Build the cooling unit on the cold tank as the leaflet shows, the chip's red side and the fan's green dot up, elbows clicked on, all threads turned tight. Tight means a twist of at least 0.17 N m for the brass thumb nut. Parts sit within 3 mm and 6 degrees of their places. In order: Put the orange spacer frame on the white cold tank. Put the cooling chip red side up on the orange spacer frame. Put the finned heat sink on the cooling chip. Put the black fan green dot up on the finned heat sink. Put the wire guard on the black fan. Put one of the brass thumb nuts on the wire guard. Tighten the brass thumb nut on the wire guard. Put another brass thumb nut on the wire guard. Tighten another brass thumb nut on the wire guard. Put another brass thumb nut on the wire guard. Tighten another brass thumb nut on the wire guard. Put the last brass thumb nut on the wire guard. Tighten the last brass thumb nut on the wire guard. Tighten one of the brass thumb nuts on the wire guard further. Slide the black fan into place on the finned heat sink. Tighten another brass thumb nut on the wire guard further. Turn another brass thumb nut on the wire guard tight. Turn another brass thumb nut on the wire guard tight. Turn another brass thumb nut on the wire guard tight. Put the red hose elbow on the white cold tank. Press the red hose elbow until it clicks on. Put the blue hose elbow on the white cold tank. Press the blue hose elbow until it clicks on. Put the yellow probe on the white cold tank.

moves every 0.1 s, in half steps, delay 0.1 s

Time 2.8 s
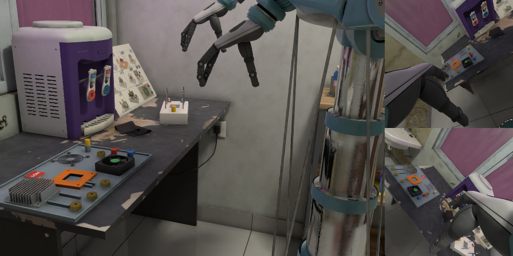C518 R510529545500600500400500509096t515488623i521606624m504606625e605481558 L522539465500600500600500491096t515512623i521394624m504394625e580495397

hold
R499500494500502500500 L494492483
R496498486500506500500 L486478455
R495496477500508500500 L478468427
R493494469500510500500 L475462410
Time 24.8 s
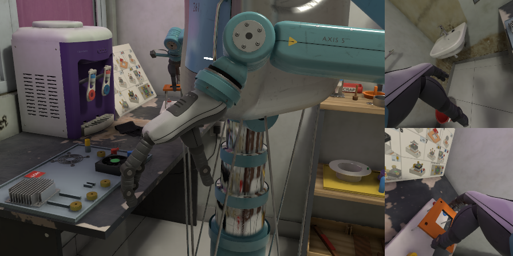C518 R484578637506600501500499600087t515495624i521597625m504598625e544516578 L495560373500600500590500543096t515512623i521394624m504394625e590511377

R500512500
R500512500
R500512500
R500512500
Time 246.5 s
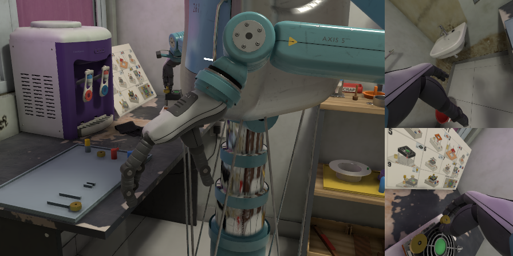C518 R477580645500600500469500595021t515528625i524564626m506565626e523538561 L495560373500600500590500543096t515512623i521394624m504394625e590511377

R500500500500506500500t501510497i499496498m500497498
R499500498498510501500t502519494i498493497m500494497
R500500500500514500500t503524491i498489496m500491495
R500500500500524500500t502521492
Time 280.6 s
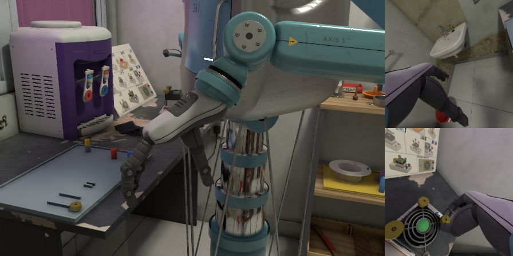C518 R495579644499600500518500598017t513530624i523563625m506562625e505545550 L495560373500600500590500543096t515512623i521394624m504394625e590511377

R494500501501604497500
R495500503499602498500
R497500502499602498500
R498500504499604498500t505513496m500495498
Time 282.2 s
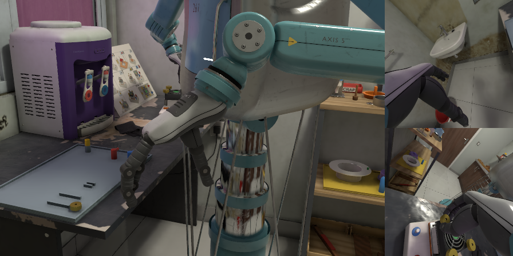C518 R494579644500600500567500426017t515531624i523564625m506562624e474515593 L495560373500600500590500543096t515512623i521394624m504394625e590511377

R501498502500484500500t500499500i500501500m500501500
R502500503500472500500t500499500i500502500m500502500
R501500502500448500500t501499500i500503500m500503500
R501500502500424500500i500502500
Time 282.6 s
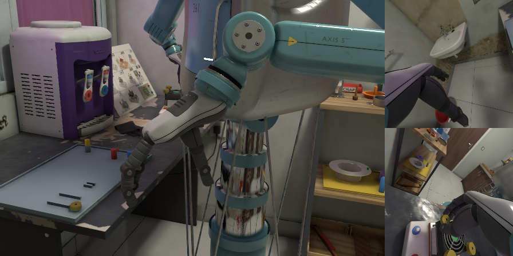C518 R494579644500600500575500434021t514529624i523565625m506564625e473517590 L495560373500600500590500543096t515512623i521394624m504394625e590511377

R497500499500406500500t500499500i500499500
R497500499500398500500
R497500499500394500500
R500500500500392500500
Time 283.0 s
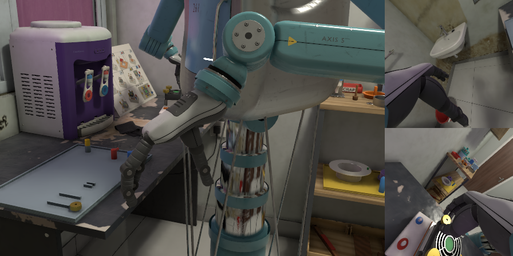C518 R494579644500600500600500493023t515528624i524566625m506566625e470530572 L495560373500600500590500543096t515512623i521394624m504394625e590511377

R500500500500392500500e561552420
R500500500500394500500m500499500
R502500499500394500500
R501500502500392500500e608524462
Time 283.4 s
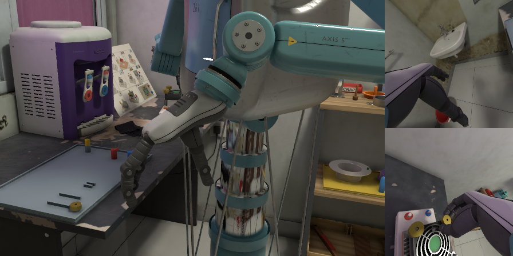C518 R494579644500600500575500566023t515527624i524565625m506566625e482541555 L495560373500600500590500543096t515512623i521394624m504394625e590511377

R501500502500392500500m500499499
R503500501501394502500
R503500501499394503500
R501500502498392501500
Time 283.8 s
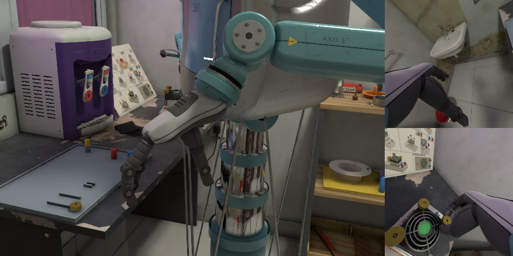C518 R494579644501600500505500600023t515527624i524565625m506565624e506544550 L495560373500600500590500543096t515512623i521394624m504394625e590511377

R503500501498392501500e608458549
R504500502499394503500t500501499
R502498503499394503500e559446576
R502498503498392501500t500501500
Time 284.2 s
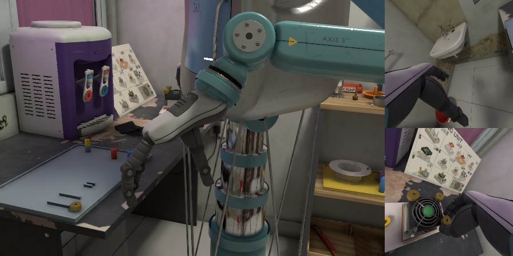C518 R494579644501600500432500574023t514527624i524565625m506565624e529536559 L495560373500600500590500543096t515512623i521394624m504394625e590511377

R500500504498392501500t500501500e506444597
R500500504498392501500
R498498501498392501500t500499500m500501501
R498496501500396500500t500499500
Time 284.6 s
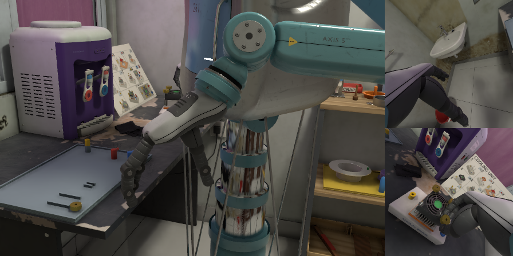C518 R494580644500600500400500503022t515527624i524565625m506565624e532524579 L495560373500600500590500543096t515512623i521394624m504394625e590511377

R500498500500410500500
R501498502500430500500
R501498502500460500500i500501500m500501500
hold
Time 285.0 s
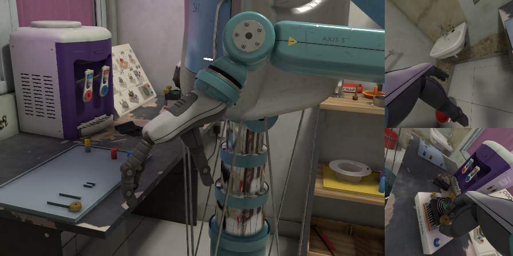C518 R494579645500600500419500441024t514526624i524565625m506566625e521512596 L495560373500600500590500543096t515512623i521394624m504394625e590511377

Ri500501500
hold
Rt501502500i500499500m500498500
R499500498500502500500t501505500i500497500m500496500
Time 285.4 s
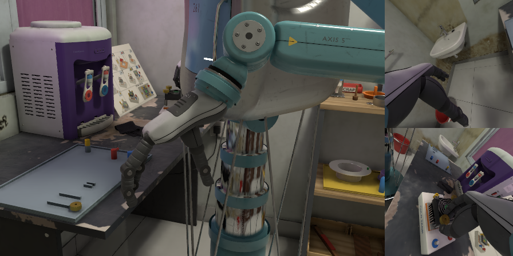C518 R494579645500600500423500436025t515526624i524566625m506567625e520511597 L495560373500600500590500543096t515512623i521394624m504394625e590511377

R499500498500504500500
R500500500500508500500t500501500i500497500m500496500
R500500500500516500500t500501500i500501500m501500500
R500502500500530500500t501506498i500498499m500498499
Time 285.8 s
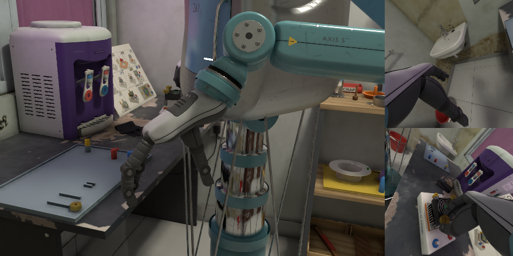C518 R494579645500600500420500440020t515528624i524564625m506563625e521512597 L495560373500600500590500543096t515512623i521394624m504394625e590511377

R500502500500548500500t501512497i499496499m500496498
R499502498500572500500
R499500498500592500500t502511497i499496499e547560412
R498500497500602500500t503512497i499496499
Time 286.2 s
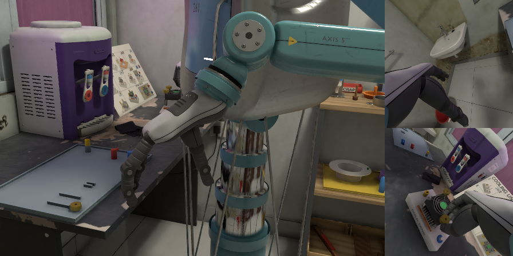C518 R494579645501600500402501478017t513530624i524564625m507562624e528518588 L495560373500600500590500543096t515512623i521394624m504394625e590511377

R498502497500604500500t504512497
R498500497501604502500e505554405
R496500498501604502500
R496502498501604502500e463552422
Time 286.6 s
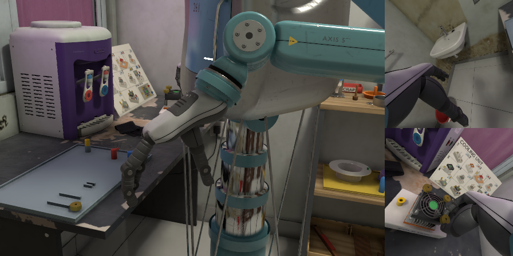C518 R495579644501600500414501552017t513531624i523564625m507562624e534530568 L495560373500600500590500543096t515512623i521394624m504394625e590511377

R494502499501604502500
R494500499500604500500e416548444
R493500500500604500500
R493500500502604499500t505511497i500495499
